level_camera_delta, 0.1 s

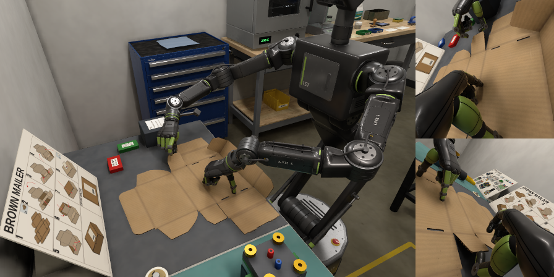R -157 650 850, -4 88 -47, -7 -47 -88, 25, tips 18 19 106, 17 74 107, 6 43 74, -10 40 66, -21 39 59. L 17 674 702, -2 100 0, 89 1 -46, 71, tips 15 13 122, 15 -102 125, 6 -43 74, -10 -40 66, -21 -39 60. Base. Camera 687, -2 56 83, 100 3 0

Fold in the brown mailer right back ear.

R505494492498500499499t502500500i500499500r500500500l501500500 L503513499500500499485t499495501i501508502m500500500r500500500l500500500 B500500500
